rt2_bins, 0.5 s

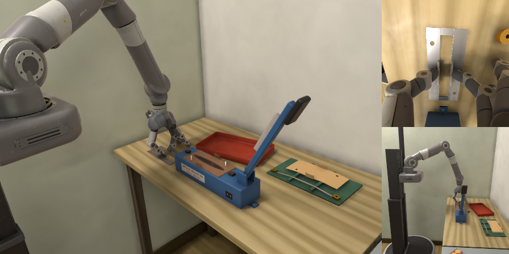R 571 159 26, 0 0 -100, 100 -8 0, 26, tips 0 -27 175, 30 97 175, 0 23 178, -30 104 173. Base. Camera -112 -789 593, 61 69 -38, 72 -68 -8

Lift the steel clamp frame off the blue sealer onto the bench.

0 128 128 128 128 128 128 203 128 123 129 128 129 129 128 133 129 128 127 130 128 128 128
